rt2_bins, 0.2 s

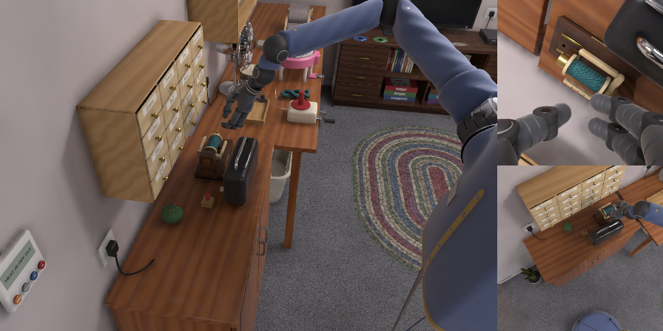R 907 -438 245, 55 -6 -83, -47 80 -38, 20, tips 0 -22 176, 15 21 178, -15 20 178. Camera 424 762 1074, 24 -73 -63, -95 -32 0

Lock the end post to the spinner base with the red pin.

0 123 142 135 92 131 182 222 128 128 128 128 128 128 128 128 128
